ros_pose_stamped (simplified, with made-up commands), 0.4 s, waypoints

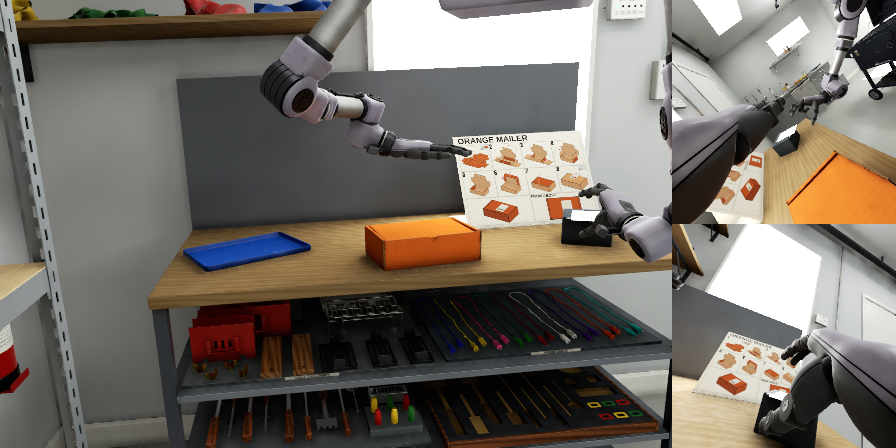R 363 -129 906, 69 57 -44, 54 0 84, 86, tips 15 -2 125, 25 98 126, 5 100 125, -11 40 66, -27 38 60. L 290 220 992, 15 -44 -88, -27 84 -47, 29, tips 56 -104 74, 30 -143 97, 5 -153 101, -20 -145 97, -44 -122 85. Base. Camera -1041 -116 1214, 88 41 -23, 41 -91 -4
right_pose: {position: {x: 0.3628, y: -0.1292, z: 0.9055}, orientation: {x: 0.491, y: 0.692, z: 0.511, w: 0.137}}
right_gripper: {position: 0.0857}
right_thumb: {thumb_x: 0.0151, thumb_y: -0.0016, thumb_z: 0.1247}
right_index: {index_x: 0.0252, index_y: 0.0982, index_z: 0.1257}
right_middle: {middle_x: 0.0050, middle_y: 0.1001, middle_z: 0.1253}
right_ring: {ring_x: -0.0113, ring_y: 0.0402, ring_z: 0.0658}
right_little: {little_x: -0.0270, little_y: 0.0377, little_z: 0.0599}
left_pose: {position: {x: 0.2904, y: 0.2203, z: 0.9921}, orientation: {x: -0.153, y: 0.959, z: -0.237, w: 0.039}}
left_gripper: {position: 0.0293}
left_thumb: {thumb_x: 0.0556, thumb_y: -0.1036, thumb_z: 0.0744}
left_index: {index_x: 0.0303, index_y: -0.1428, index_z: 0.0969}
left_middle: {middle_x: 0.0050, middle_y: -0.1530, middle_z: 0.1015}
left_ring: {ring_x: -0.0201, ring_y: -0.1446, ring_z: 0.0972}
left_little: {little_x: -0.0443, little_y: -0.1221, little_z: 0.0851}
base: {forward: 0.0000, left: 0.0000, turn_left: 0.000}

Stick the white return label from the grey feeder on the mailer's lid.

right_pose: {position: {x: 0.3736, y: -0.1313, z: 0.8892}, orientation: {x: 0.493, y: 0.694, z: 0.508, w: 0.135}}
right_gripper: {position: 0.0552}
right_thumb: {thumb_x: 0.0151, thumb_y: 0.0149, thumb_z: 0.1247}
right_index: {index_x: 0.0236, index_y: 0.0814, index_z: 0.1256}
right_middle: {middle_x: 0.0050, middle_y: 0.0821, middle_z: 0.1253}
right_ring: {ring_x: -0.0111, ring_y: 0.0402, ring_z: 0.0657}
left_pose: {position: {x: 0.2902, y: 0.2202, z: 0.9921}, orientation: {x: -0.153, y: 0.959, z: -0.237, w: 0.038}}
left_gripper: {position: 0.0292}
left_index: {index_x: 0.0301, index_y: -0.1428, index_z: 0.0969}
left_ring: {ring_x: -0.0202, ring_y: -0.1444, ring_z: 0.0972}
left_little: {little_x: -0.0439, little_y: -0.1216, little_z: 0.0856}
base: {forward: -0.0001, left: 0.0000, turn_left: 0.000}
